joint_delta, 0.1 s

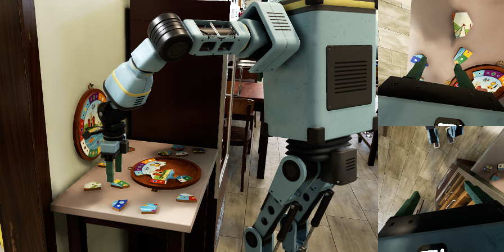R joints 156 9 -138 132 -51 38 -101, 287 -88 330, 0 0 -100, 0 100 0, 110. L joints 60 99 -101 86 104 -40 -150, 173 684 79, -1 0 -100, 77 -64 -1, 68. Torso joints 504. Base. Camera -816 1038 569, 80 -52 -30, -53 -85 4

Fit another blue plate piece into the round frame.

L497503499508495505509500 B500500500
